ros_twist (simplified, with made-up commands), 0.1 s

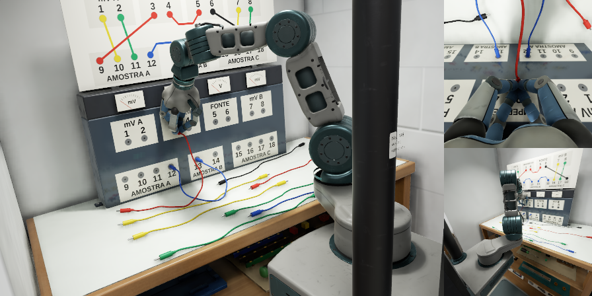R 670 103 203, 53 -1 -85, 61 69 38, 1, tips 0 -12 157, 13 0 157, 0 8 155, -9 0 155. Base. Camera -341 549 441, 83 -49 -28, -53 -84 -10

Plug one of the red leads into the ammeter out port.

twist: {linear: {x: 0.019, y: 0.001, z: 0.004}, angular: {x: 0.00, y: 0.00, z: 0.00}}
gripper: {position: 0.000}
thumb: {thumb_x: 0.000, thumb_y: 0.000, thumb_z: 0.000}
index: {index_x: 0.000, index_y: 0.000, index_z: 0.000}
middle: {middle_x: 0.000, middle_y: 0.000, middle_z: 0.000}
ring: {ring_x: 0.000, ring_y: 0.000, ring_z: 0.000}
cmd_vel: {linear: {x: 0.000, y: 0.000}, angular: {z: 0.00}}
